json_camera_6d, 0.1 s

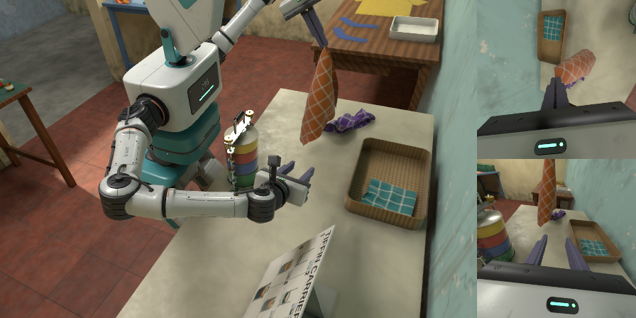R 176 28 932, 49 -28 82, 86 30 -41, 47. L 264 -363 1033, 54 72 43, -82 33 47, 2. Base. Camera 855, -6 -75 -66
{"right": {"position": [0.176, 0.028, 0.932], "rotation": [0.134, -0.910, -0.393, 0.859, 0.305, -0.411], "gripper": 0.047}, "left": {"position": [0.264, -0.363, 1.033], "rotation": [-0.198, 0.612, -0.766, -0.816, 0.331, 0.475], "gripper": 0.002}, "base": [0.000, 0.000, 0.000]}

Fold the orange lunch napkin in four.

{"right": {"position": [0.181, 0.026, 0.940], "rotation": [0.097, -0.894, -0.437, 0.864, 0.294, -0.409], "gripper": 0.047}, "left": {"position": [0.274, -0.353, 1.007], "rotation": [-0.279, 0.618, -0.735, -0.780, 0.301, 0.549], "gripper": 0.000}, "base": [0.000, 0.000, 0.000]}
